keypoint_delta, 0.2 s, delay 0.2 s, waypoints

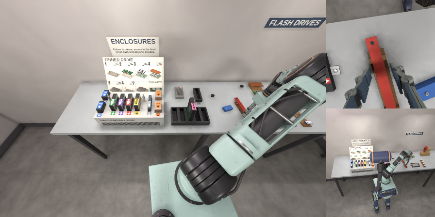R 584 648 452, 0 100 -1, -99 -1 -13, 46. Base. Head -9 53. Camera 688, 0 79 61, 100 0 0

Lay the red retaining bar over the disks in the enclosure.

R500501499460500496539500506 B500500500
